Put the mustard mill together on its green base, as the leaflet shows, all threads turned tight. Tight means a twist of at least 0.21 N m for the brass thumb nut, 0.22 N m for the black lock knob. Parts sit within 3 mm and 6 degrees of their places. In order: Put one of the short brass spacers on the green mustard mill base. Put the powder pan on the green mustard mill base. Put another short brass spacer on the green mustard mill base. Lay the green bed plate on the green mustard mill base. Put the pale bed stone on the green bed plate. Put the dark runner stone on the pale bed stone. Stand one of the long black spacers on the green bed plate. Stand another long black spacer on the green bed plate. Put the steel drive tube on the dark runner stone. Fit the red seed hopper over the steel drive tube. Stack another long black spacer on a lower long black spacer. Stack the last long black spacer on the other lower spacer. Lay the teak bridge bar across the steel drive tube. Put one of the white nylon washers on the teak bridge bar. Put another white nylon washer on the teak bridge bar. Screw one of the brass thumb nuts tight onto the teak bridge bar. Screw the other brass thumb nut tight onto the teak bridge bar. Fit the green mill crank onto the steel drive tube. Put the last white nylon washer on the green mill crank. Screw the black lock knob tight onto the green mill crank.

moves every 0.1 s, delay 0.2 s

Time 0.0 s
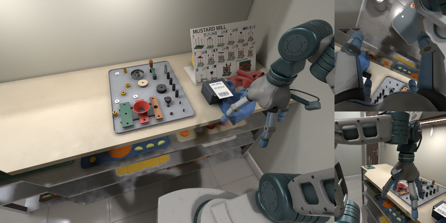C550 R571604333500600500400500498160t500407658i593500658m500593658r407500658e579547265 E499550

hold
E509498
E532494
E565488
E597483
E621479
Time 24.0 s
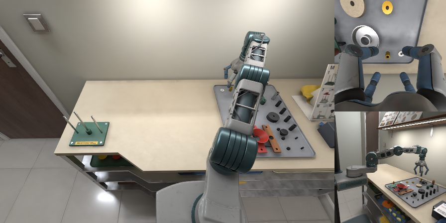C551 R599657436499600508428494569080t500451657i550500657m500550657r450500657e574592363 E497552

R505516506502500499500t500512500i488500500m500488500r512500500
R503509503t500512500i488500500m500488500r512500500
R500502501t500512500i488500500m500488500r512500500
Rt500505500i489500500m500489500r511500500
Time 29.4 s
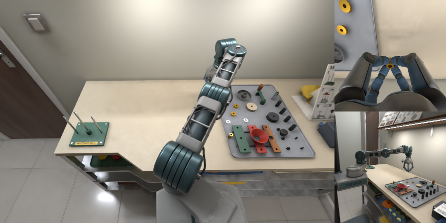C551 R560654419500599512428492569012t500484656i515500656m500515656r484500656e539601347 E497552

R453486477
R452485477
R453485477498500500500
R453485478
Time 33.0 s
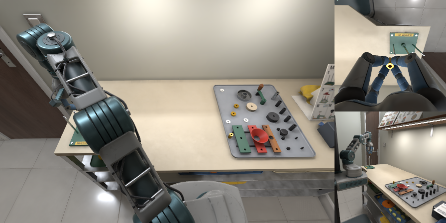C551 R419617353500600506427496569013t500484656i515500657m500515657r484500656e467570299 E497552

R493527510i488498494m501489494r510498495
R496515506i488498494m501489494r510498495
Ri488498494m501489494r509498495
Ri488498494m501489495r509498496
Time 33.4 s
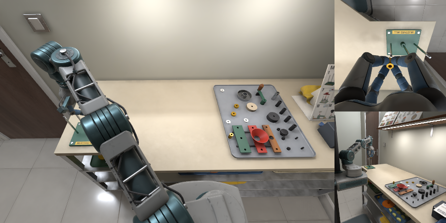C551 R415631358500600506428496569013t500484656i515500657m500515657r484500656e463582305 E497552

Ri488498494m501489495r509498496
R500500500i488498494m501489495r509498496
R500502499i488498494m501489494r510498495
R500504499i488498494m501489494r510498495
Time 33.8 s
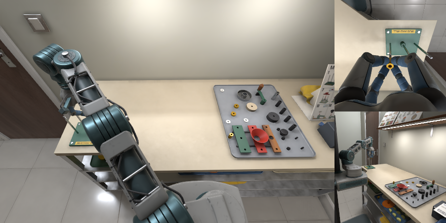C551 R415632358500600506428496569013t500484656i515500657m500515657r484500656e463584306 E497552

R500505499500500499500i488498494m501489494r510498495
R500506500i488498494m501489494r510498495
R500507500i488498494m501489494r510498495
R500506500i488498494m501489494r510498495
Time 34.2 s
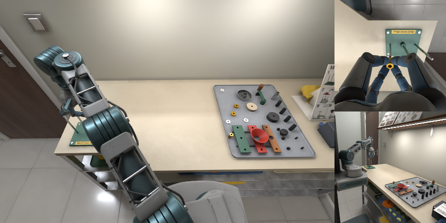C551 R415634358500600506428496569013t500484656i515500657m500515657r484500656e463585306 E497552

R500504500i488498494m501489494r510498495
Ri488498494m501489495r510498495
Ri488498494m501489495r510498495
Ri488498494m501489495r510498495
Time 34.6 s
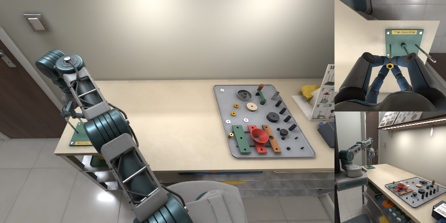C551 R415636358501600506428497569013t500484656i515500657m500515656r484500656e462588306 E497552

Ri488498494m501489494r510498495
Ri488498494m501489494r510498495e502494504
Ri488498494m501489494r510498495e503492510
Ri488498494m501489494r510498495
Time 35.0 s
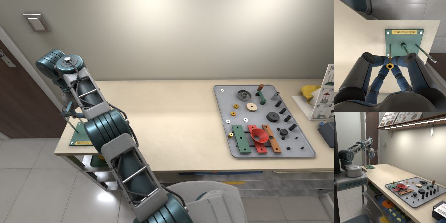C551 R415636358501600506428496569013t500484656i515500657m500515657r484500656e462588306 E497552

Rt500508496i487498493m501487493r512498494e502494512
R500500499499500500500t500507497i488498494m501489494r510498495e501494515
R501502501i487498493m501488494r510498495e501496514
R501511501t500508496i486498492m501486493r512498494e500505510
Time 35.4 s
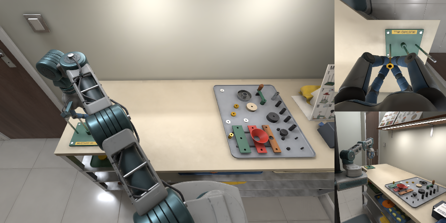C551 R415636358501600506428496569012t500484656i515500657m500515657r484500656e463586310 E497552

R501520499t500507496i487498493m501489494r510498495e499516505
R500528500t500507497i488498494m501490495r509498495e498526501
R500531500i489498494r510498495
R500533500i489498494r510498495
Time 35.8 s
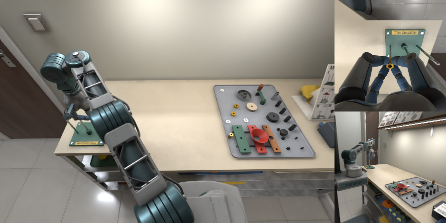C551 R415641358501600506428497569012t500484656i515500656m500515657r484500656e463589314 E497552

R500532500i488498494r510498496
R501530500i488498494r509498496
R501527500i488498494r510498495
R500520500i488498494r510498495
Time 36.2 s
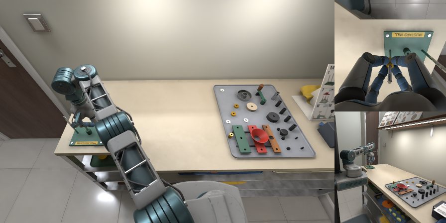C551 R415655358501600505428497569013t500484656i515500656m500515657r484500656e462602314 E497552

R500513500t500505498i492498496m500493497r507498497
Rt500501499i498500499m500498499r502500499
Rt500499500i501500500m500501500r499500500
R500500500t500497500i503500500m500503500r497500500
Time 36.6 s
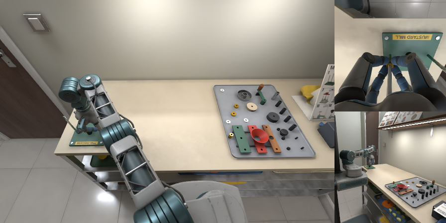C551 R415664358501600505428497569013t500484656i515500657m500515657r484500656e462611314 E497552

Rt500497500i503500500r497500500
hold
Rt500498500i503500500m500503500r498500500
Ri503500500m500504500
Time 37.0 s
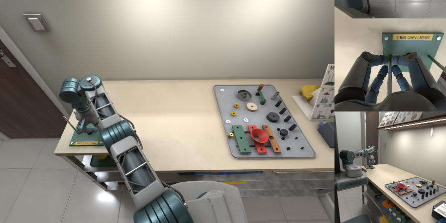C551 R415664358501600505428497569018t500481656i518500657m500518657r481500656e462612314 E497552

Rt500498501r498500501
hold
hold
R500489500
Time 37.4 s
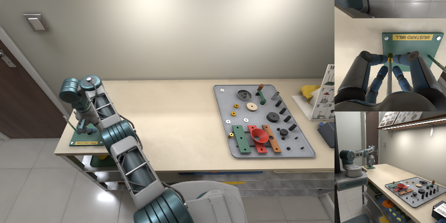C551 R415664358501600505428497569025t500478657i522500657m500522657r479500657e462611314 E497552

R500477500
R500464500
R500455500
R501449500
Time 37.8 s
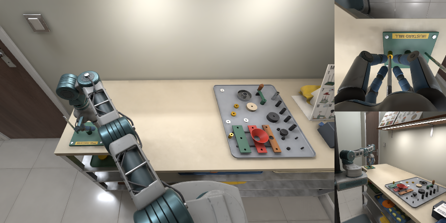C551 R415658358501600505428497569026t500478657i522500657m500522657r478500657e462607314 E497552

R501448500
R500451500
R501456500
R505466500
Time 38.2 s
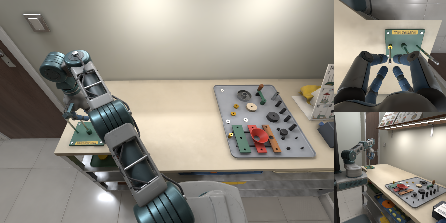C551 R415636358501600506428497569026t500478657i522500657m500522657r478500657e463587313 E497552

R511476500
R523486499
R535493498
R545498497
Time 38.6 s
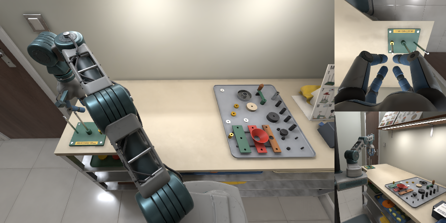C551 R418623358501600506428497569026t500478657i522500657m500522657r478500657e467572312 E497552

R551500497
R554500497
R555500497
R555501497
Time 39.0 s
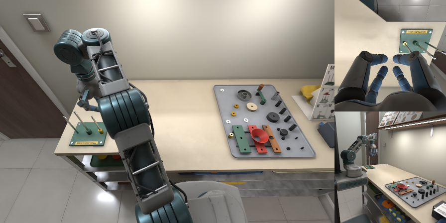C551 R438622357500600506428496569026t500478657i522500657m500522657r478500657e476570307 E497552

R554501497
R552501498
R536501499
R515501499
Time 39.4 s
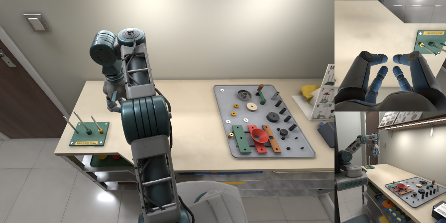C551 R461622356500600506428496569026t500478657i522500657m500522657r478500657e488569302 E497552

hold
hold
hold
hold
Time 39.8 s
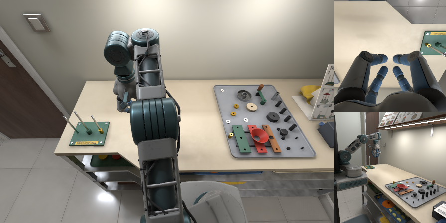C551 R467622356501600506428497569026t500478657i522500657m500522657r478500657e493569301 E497552

R500499501
R502496502499500501500
R504493505498500502500e503490500
R507491507497500502500e504486498
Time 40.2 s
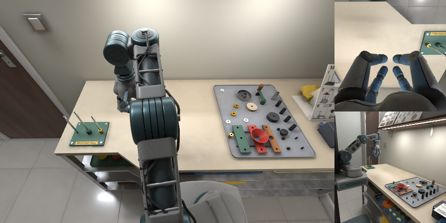C551 R467622356501600505428497569026t500478657i522500657m500522657r478500657e493569301 E497552

R510489508497500503500e506483498
R514487510497500504500e507479497
R518487511498500504500e507478496
R524490511499500503500
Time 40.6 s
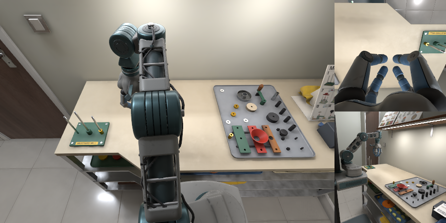C551 R470619359497600501428497569026t500478657i522500657m500522657r478500657e495564301 E497552

R530491510500500503500
R537495508
R542500504501501501500
R546504499e507492474
